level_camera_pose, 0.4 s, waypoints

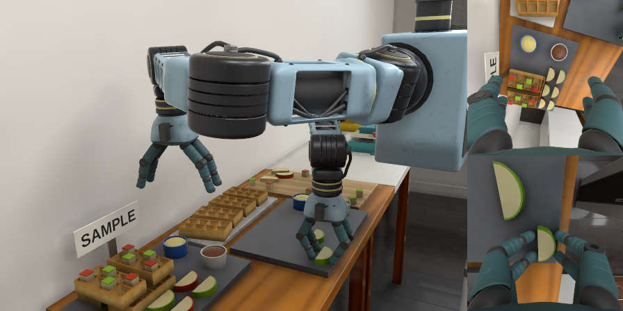R 173 449 804, -1 100 0, 87 0 -48, 29, tips 19 -23 131, 19 23 131, -19 22 131, -19 -22 131. L -117 270 772, 1 100 0, 96 0 -29, 112, tips 19 71 128, 19 -71 128, -19 -71 128, -19 71 128. Base. Camera 1331, -1 28 96, 100 4 0
R543612451499600500587500452029t500500500i500500500m500500500r500500500 L471568443501600500596500471112t500500500i500500500m500500500r500500500 B500500500

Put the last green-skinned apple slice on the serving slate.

R545605456500600500591500459030i500501500r500499500 Lt500500499r500500499
